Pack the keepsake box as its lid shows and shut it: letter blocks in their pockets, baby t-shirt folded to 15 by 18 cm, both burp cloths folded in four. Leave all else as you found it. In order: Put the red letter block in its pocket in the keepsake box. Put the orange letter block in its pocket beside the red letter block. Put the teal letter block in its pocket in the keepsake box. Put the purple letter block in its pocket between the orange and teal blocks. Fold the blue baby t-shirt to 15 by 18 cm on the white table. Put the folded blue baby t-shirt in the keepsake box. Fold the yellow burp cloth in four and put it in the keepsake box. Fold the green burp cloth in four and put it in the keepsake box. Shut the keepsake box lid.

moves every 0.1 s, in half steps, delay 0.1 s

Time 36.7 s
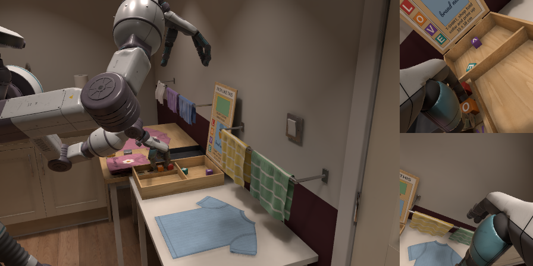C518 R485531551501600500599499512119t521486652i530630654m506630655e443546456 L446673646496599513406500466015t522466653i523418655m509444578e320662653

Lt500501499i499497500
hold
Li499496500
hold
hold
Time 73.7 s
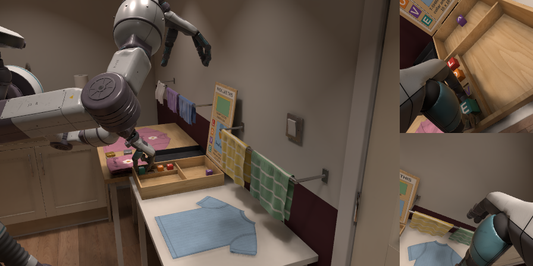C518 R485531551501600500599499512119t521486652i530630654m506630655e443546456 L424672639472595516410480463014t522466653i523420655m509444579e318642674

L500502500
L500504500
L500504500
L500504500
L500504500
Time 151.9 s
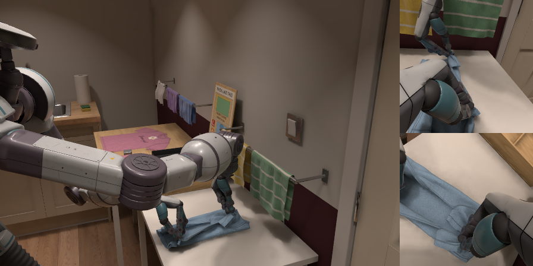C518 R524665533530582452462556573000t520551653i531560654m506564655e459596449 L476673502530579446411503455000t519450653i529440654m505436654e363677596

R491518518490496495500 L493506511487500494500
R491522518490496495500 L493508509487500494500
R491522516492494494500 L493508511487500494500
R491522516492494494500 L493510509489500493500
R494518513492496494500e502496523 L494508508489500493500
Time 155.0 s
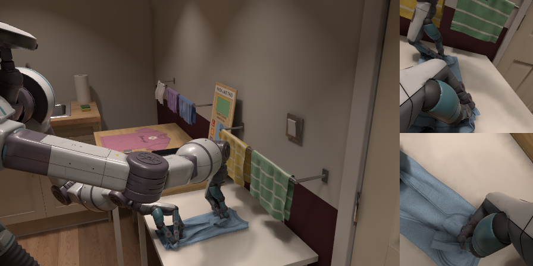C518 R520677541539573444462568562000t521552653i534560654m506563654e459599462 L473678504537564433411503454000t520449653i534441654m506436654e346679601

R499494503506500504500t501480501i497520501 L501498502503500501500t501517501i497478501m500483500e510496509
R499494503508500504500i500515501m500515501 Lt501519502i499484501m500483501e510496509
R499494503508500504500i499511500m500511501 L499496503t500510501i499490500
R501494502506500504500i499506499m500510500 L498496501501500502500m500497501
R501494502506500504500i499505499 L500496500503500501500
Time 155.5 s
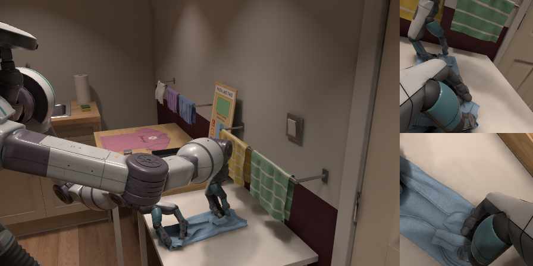C518 R520675542536578449459563566026t521534653i530580655m506581654e459600460 L473678505537566434411503454028t521466654i530419655m506416654e348679603

R501496502506500504500m500504500 L500496500
R499496503506500504500i500500501m500502501 L498498501503500501500m500501500
hold
Rm500500501
L500500500
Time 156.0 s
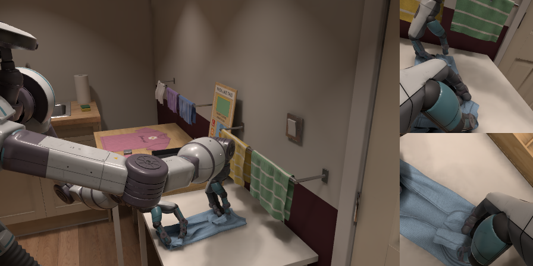C518 R520674543534581452457559569030t521533653i530583655m506586655e459600459 L473677505536567435411503454029t521467654i530418655m506417655e348678603

Rm500499500
R500500500502500499500m500498500 L501498502
R497498503505502502500 L498492507503502501500
R494494508511502507500m500498500 L496482512506504504500
R494488513516504509500 L494470519510504505500
R492484513519506512500 L492464526513504506500
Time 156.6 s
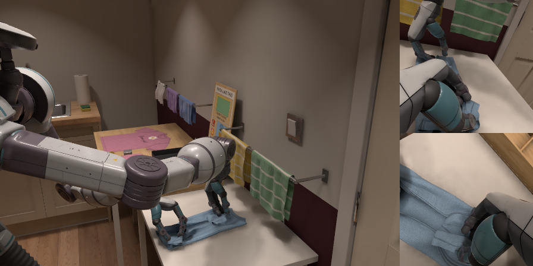C518 R519674544531584456457554572028t521533653i530582655m506583655e459601458 L472675507534569437410503456029t521467654i530418655m506418655e350678604

R493480505521508512500 L489466529517506507500
R495474491520512510500 L489470529520508508500
R498468475518516509500 L487474530520510508500e542472541
R497466467515516507500 L488476532522512507500
R498466463515516507500e494496439 L488480532522512507500
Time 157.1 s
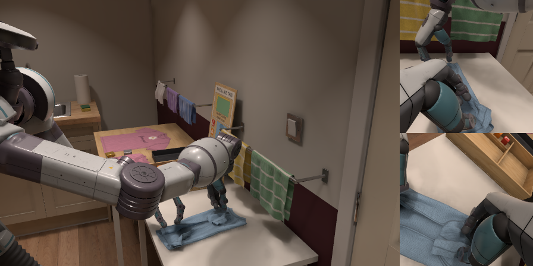C518 R517667543519593469461536585028t521533653i530582655m506582655e457603449 L469667515526581447408504462029t521467654i530418655m506418655e358673612

R498466465516516509500 L488478532522512507500
R500464464515516507500 L486478532522512507500
R498466463515518507500 L485478531522512507500
R498466463515518507500 L487480530522510507500
R500466464515516507500 L487480530522510507500
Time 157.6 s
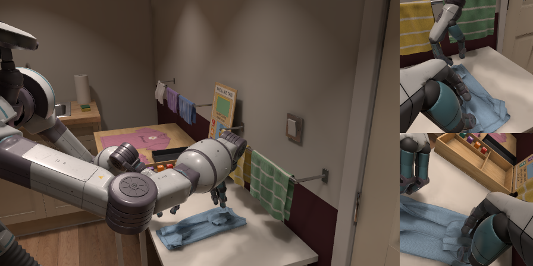C518 R516659535510597479471523593028t521533653i530582655m506582655e455603434 L465663523517590460404505473029t521467654i530418655m506418655e367665622

R500470468515514507500 L488482525519510506500
R499476473513512506500 L489486523515510507500e529474522
R499482479508510506500 L493490517513506506500e523478517
R499486485506506504500 L496492512508504504500e516486509
hold
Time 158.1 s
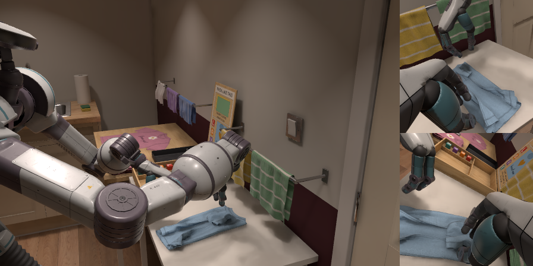C518 R515651527502600491482509598028t521533653i530582655m506582655e451604422 L462659530509596474402504481029t521467654i530418655m506418655e374659627

L499500503503502501500
hold
L500498500500500500500
R499502496500502500500t500499501i500502500m500502500 L500500500t500501500i500499500m500499500
R490504489503508501500t500498501 L499502498t500502500i500498500m500498500
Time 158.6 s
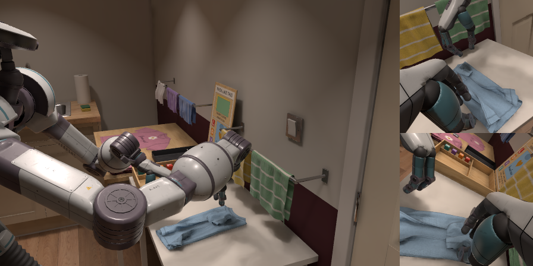C518 R515651527501600491483509598028t521533653i530582655m506582655e451604421 L461658531508597475402503483029t521467654i530418655m506418655e375658628

R479508477503516503500t500499500 L499504498502500499500
R468514462505522502500e468510437 L497506497503500501500
R460516452506528504500 L496508495504500501500
R455518450506532506500 L495508493504500501500
R455522450506532506500 L495510493504500501500
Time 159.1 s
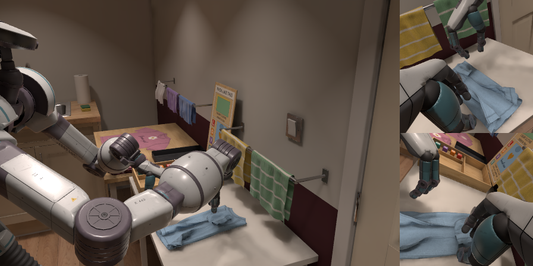C518 R508654518497600495502505600031t521532653i530584655m506584655e444606409 L461660530508597477402504483032t521469654i530416655m506416655e375658627

R457518449508532504500 L499508496504500501500
R457518449508532504500 L499510496
R455518450508532506500 L496510495504500501500
R455520450506532506500 L496510495
R456520452506532506500e441494434 L499510496504500501500
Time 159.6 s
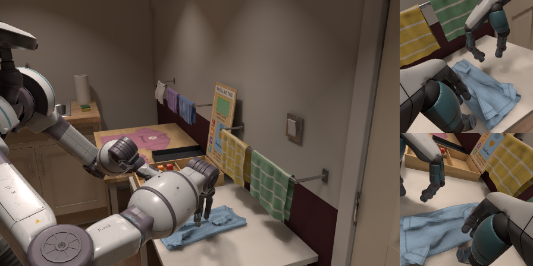C518 R496659505492600503531499595031t521532653i530584655m506584655e429610388 L460662529507598481402504483032t521469654i530416655m506416655e376659626

R455522456506532506500e442492438 L501514496504500501500
R455526467506530506500 L501518491
R455536482506528504500 L502524489503500501500
R458540502503522503500 L505534483
R460544520503518503500 L508542480
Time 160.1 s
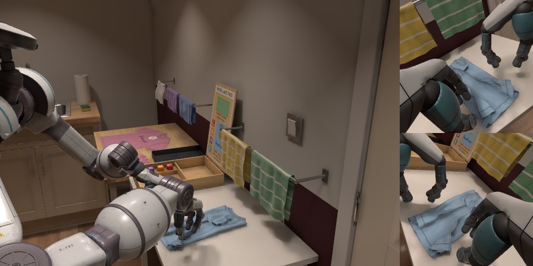C518 R484666497490599511556496583031t521532653i530584655m506584655e414609374 L460667527507598483402504483032t521469654i530416655m506416655e376660624

R467542526501514504500 L511542482e496508489
R472538524501510502500 L512534485
R479528518503508501500 L508528487
R486520513503506501500 L503520490
R492508507 L502508495
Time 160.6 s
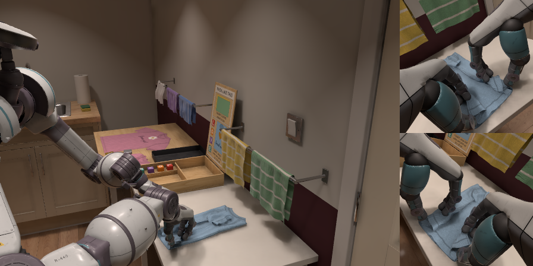C518 R476676503489598515565496576031t521532653i530584655m506584655e411616374 L462676523506598484402503483033t521469654i530416655m506416655e375663620

R497502503
L500500500
hold
hold
R500504500 L500502500
R500506500 L500506500
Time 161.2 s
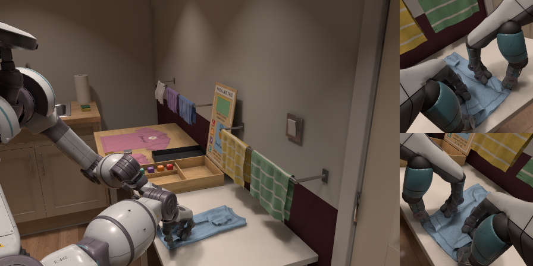C518 R476676504489598515565496576031t521532653i530584655m506584655e410617375 L463677522506598483402504483033t521469654i530416655m506416655e375663620

R498508501 L500508500
R500506500 L502506499
R500506500 L501506497
R501506502 L499506498
R499508503 L499506498
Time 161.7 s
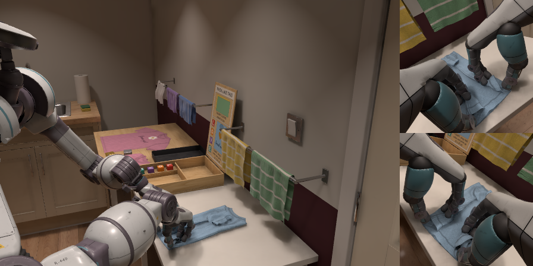C518 R476678504489598515565496576031t521532653i530584655m506584655e410617375 L463679522506598483402504483033t521469654i530416655m506416655e374664620

R498508501 L500506500
R498508501 L500508500
Rt500499500 L500508500
R498506501 L499506498
Ri500500499 L501506497
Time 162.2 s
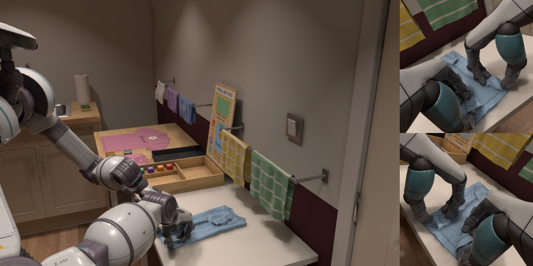C518 R476679504489598515565496576031t521532653i530584655m506584654e410618375 L463680522507598483402504483032t521469654i530416655m506416655e374664620

R500506500m500501500
L500506500t500500499
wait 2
Rt501499500
Rt500502500i500499501m500499501 L502506499t500498500i500503500m500502500
R503506501t500505500i500497501m500497501 L504506501t500496500i500505500m500504500
R505506502i500496500m500496500 L505506502i500505500m500504500
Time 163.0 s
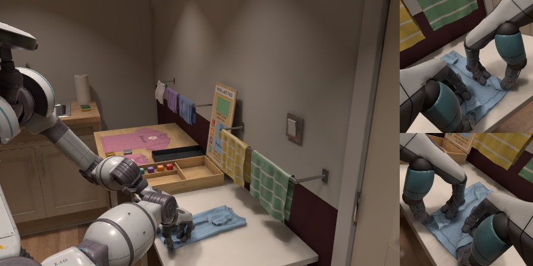C518 R476679504489598515565496576031t521532653i530584654m506584654e410618375 L463680522507598484402504483032t521469653i530416655m506416654e374664620

R506506504t500504500i500494500m500496500 L505506502t500497501i500505500m500504501
R505506502t500504500i500494500m500496501 L506506504t500497501i500505500m500504501
R505506502t500504500i500495500m500497501 L508506504t500496500i500506500m500504501
R506506504t500504500i500494500m500497501 L508506504t500494500i500506500m500504501
R506508504t500504500i500494500m500496501 L506506504t500494500i500506500m500504501
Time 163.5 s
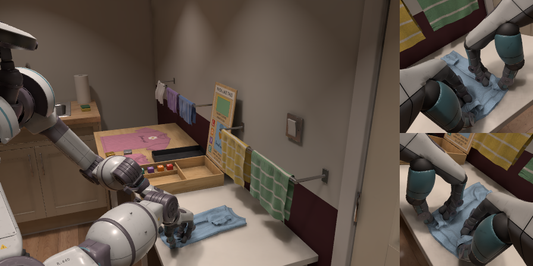C518 R477679505489598515565496576017t522539653i530576655m506577654e411619376 L464680523507598483402504483019t522463654i530424655m506424654e374664620

R507508502t500504500i500494500 L506506504t500495500i500506500m500504501
R507506502t500505500i500493500m500497501 L506508504t500494499i500506499m500504500
R507508502t499505500i500493500m499497501 L508508504t499494499i500507499m500504500
R507508502t499505500i500493499m499497501 L508506504t499494500i500506500m500504501
R507508502t499507499i500492498m500497501 L506506504i500506500m500503501
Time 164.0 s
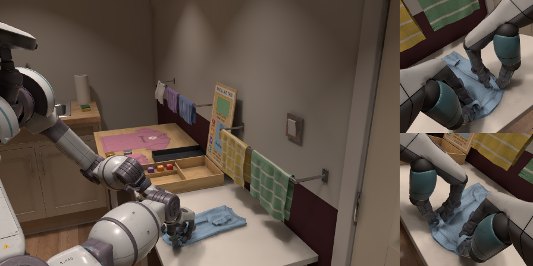C518 R478679506489598515565496576005t522543654i530568656m506570654e412619377 L466680523507598483402504483004t522457653i530432655m506432654e374663620

Rt500502499m500497501 L503508503t500499500i500506499m500504501
R504506499i499497499m500497501 Lt500499499m500505500
Rm500496501 Lt500496499m499500500
R501508497m500496500 L501508502t501484496i499509497m500501499
Rt500507499i500496499m500501500 Lt502474492i499515494m500504497
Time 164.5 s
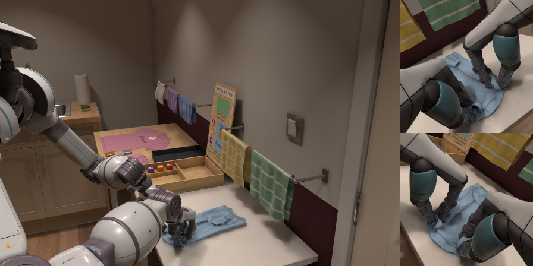C518 R479679506489598515565496576003t521541654i530565655m506564654e413619378 L466680524507598483402504483001t522458654i530436655m506437654e375663620

Rt501518495i500489496m500498498 Lt503466487i498522491m501507496
Rt503528490i499482492m500494496
Rt503532487i498479490m501492496 Lt503468487
Ri498479491
Ri497480491 Lm500506497
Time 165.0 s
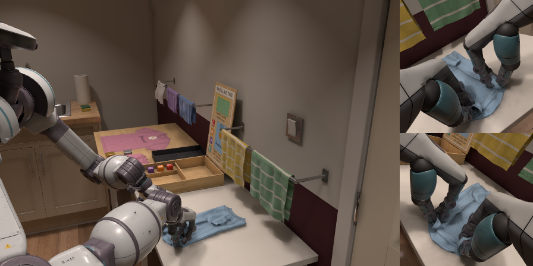C518 R479679506489598515565496576000t521544654i531564655m506563653e412619378 L466680524507598483402504483000t522454654i532437655m507438653e375663620

Ri495482492
R502500499498500501500 L503500501
R504492501497500503500 L504490505501502502500
R508478499498500505500 L506476506499502504500
R513464500496500506500 L510462509498500507500
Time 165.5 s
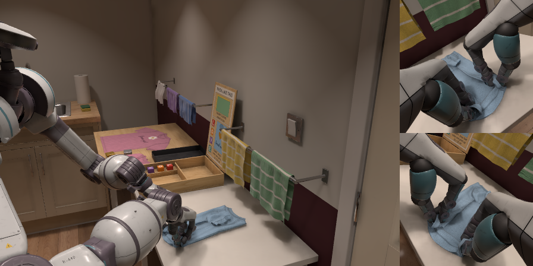C518 R479679506488598514565497576000t517545653i525564655m506563653e413619378 L466679524506598483401503483000t521454654i532437655m506439652e375663620

R513458502496500506500i503479491 L511456509496500508500
R515458507496500506500 L514456510496500508500
R518460511496500508500 L517460513496500506500e529482505
R524460513496500508500t506529489i497482492 L522460514496500506500
R528464514496500508500 L525464517496500508500
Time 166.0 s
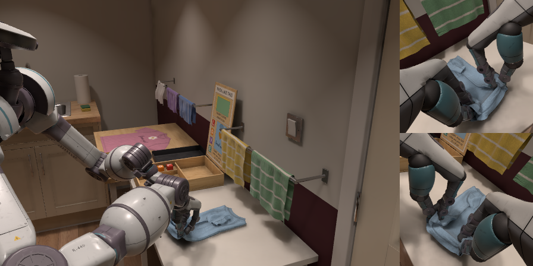C518 R483668507483598511565503576000t519546653i533561654m507564654e419616381 L470669526500598480401497483000t521453654i532437655m506440652e382660620

R529466515496500506500 L529464515496500508500
R531468517496500506500m500491496 L531470517496500508500
R534472518496500506500i498481491 L532472519498500505500
R535474522496500506500 L534474520498500505500
R535478522496500506500e538484536 L537476521496500506500
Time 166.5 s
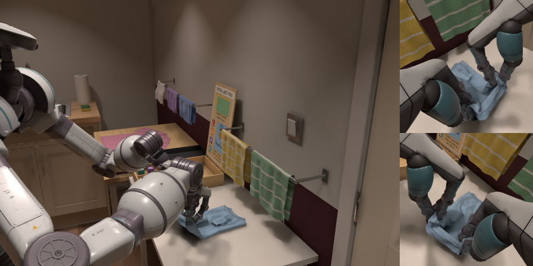C518 R490659511477597507565510575000t518546653i530562655m506563654e428613389 L477660531494597477402490484000t520453654i532437655m506440652e389655620

R537480521496500506500 L538480523496500506500
R539484520496500506500 L540484522496500506500
R537488521498500505500 L537488521498500505500
R534492518498500505500 L532490519498500505500
R526494514 L526492514
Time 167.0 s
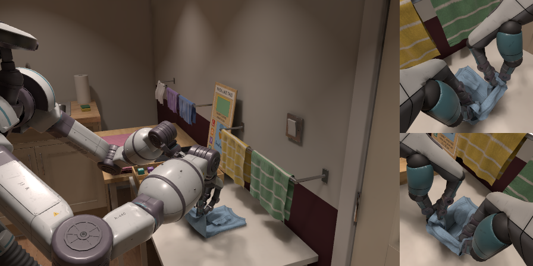C518 R499654516472596504564516575000t517546653i529562655m506563654e437610399 L486655536489596474402485484000t520453654i532437655m506440652e395651620

R520494510498500501500 L518496511499500503500e510488505
R513496506498500501500 L511496507
R505500502
hold
hold
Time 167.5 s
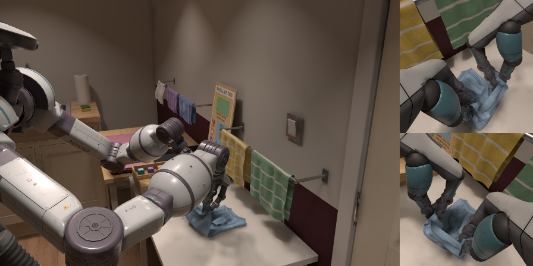C518 R504653519469595502564519575000t517546653i529562655m506563654e440609404 L491654539487595473403482485000t520453654i532437655m506440652e398649621

hold
hold
R508502506501500502500 L508502506498500501500
R518502511499500503500 L518504511497500503500
R529504517498500505500 L529504517498500505500
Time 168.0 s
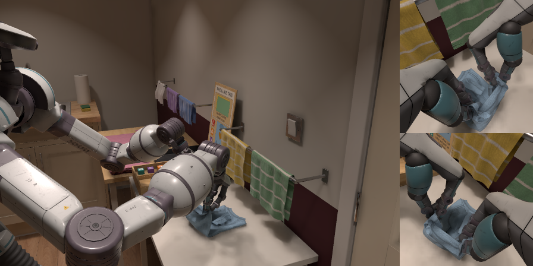C518 R505653519469595502564519575000t517546653i529562655m506563654e441610404 L492654539486595473403482485000t520453654i532437655m506440652e398649621

R535506522498500505500 L534506520498500505500
R537508521496500506500 L537508521498500505500
R537508521496500506500 L537510521496500506500
R536512519498500505500 L537510521496500506500
R534516520498500505500 L534514520498500505500
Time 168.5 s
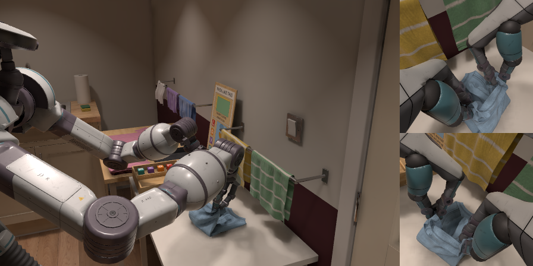C518 R514655525464593499562525574000t517546653i529562655m506563654e447609415 L501656544481593470404476486000t520453654i532437655m506440652e401646620

R534518520496500506500 L534518520498500505500
R532520519495500504500e520490544 L533522520498498505500
R531526517497502503500 L530524519498498505500
R529526515497500503500 L529526515497500503500
R524530515 L525530512497500503500
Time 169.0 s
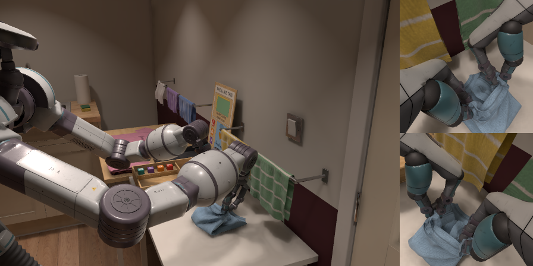C518 R523660529459591497561530573000t517546653i529562655m506563654e451608427 L509661549476591467406470486000t520453653i532437655m506440652e404644619

R524532513498500501500 L522534514
R520536510499502503500 L519536512498500501500
R518536509 L516536509
R511534507 L513534506
R506530506 L508530504
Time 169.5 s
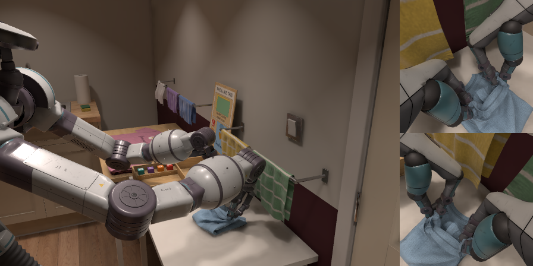C518 R528669532457590496560533573000t517546653i529562655m506563654e453610437 L515670552474590466406468487000t520453653i532438655m506440652e405645617

R503522503 L503522503500500500500
R503518501 L501516502
hold
hold
hold
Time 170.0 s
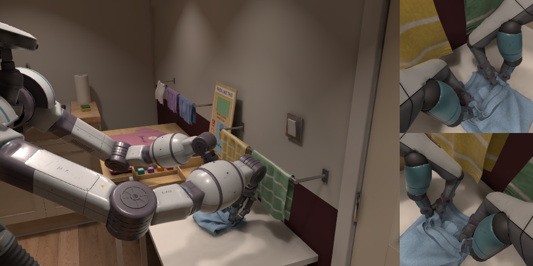C518 R529674533457590496561532573000t517546653i529562655m506563654e453612440 L515674553474590466406468487000t520453653i532438655m506440652e404646616

hold
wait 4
R501500497 L505500507
R503502497 L509502514
R505502496 L510502518
R503502497 L508502516
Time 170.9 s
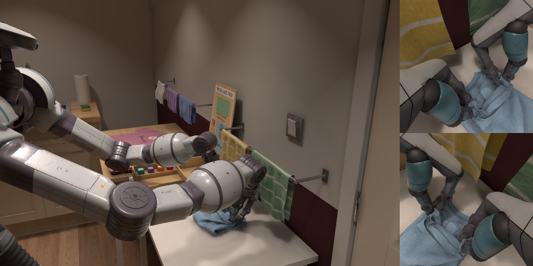C518 R529674533457590496561532573000t517546653i529562655m506563654e453612440 L516675554474590466406468487000t520453653i532438655m506440652e404646616

R503500497 L506500511
hold
R500500500
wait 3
R503498501 L501496502
R503496501t507523491i500486494m500495497 L503494501t504476490i497515493m500501499
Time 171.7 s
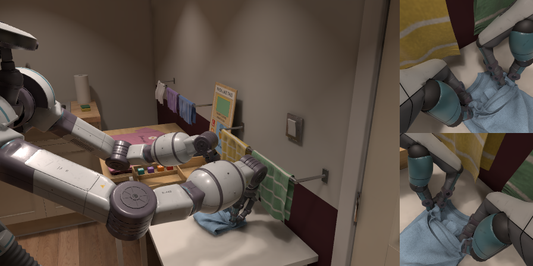C518 R530674532457590496561532573000t517546653i529562655m506563654e453612440 L517675556474590466406468487000t520453653i532438655m506440652e404645617

R503494501t505507497i500501499m500506500 L503494503t502493496i498499498m500490501
R503494501t504491500i500514501m500516501 L503496501t501510499i498486500m500487501
R503494503t504487501i499519500m500517501 L503494501t502515501i499483501m500481502
R503494503t503484501i500517499m500514500 L503494501t502518502i498482500m500486502
R503494501t501492501m500506500 L503494503t500508501i499491499
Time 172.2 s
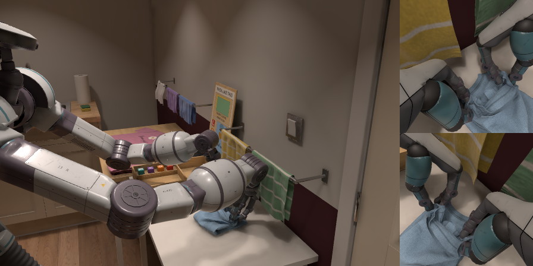C518 R530673532457590496561532573007t520544652i530570655m506574654e453611441 L518673557474590466406468487006t521455652i531429655m506429653e405645617

R503494501t500498500i500503500m500501500 L503494503t500502500i499498499
L503496501i500501500
hold
Ri500499500
hold
R500498500 L500496500
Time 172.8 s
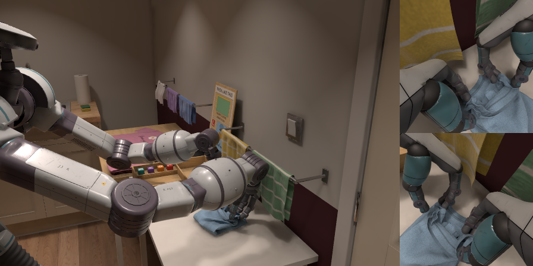C518 R531672533457590496561532573028t522533653i530583654m506582654e454611441 L519672557474590466406468487029t522467653i529418655m506418655e406644617

R499486498 L497482499
R497472497e505482490 L494466500e506486511
R493456492 L486446503
R488448489499500498500 L479436505502502499500
R485458488499508492500 L463440511506510492500
